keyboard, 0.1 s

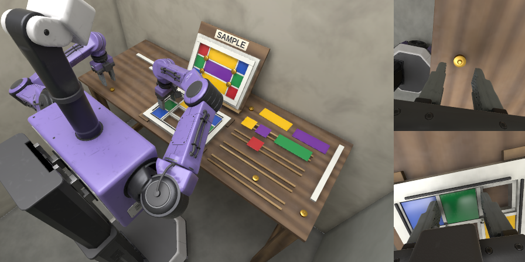R -135 786 790, -4 99 10, 64 -5 77, 65. L -434 754 910, 0 100 0, 63 0 77, 41. Base. Camera 819, 0 79 62, 100 0 0

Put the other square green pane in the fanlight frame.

R> r1 z5
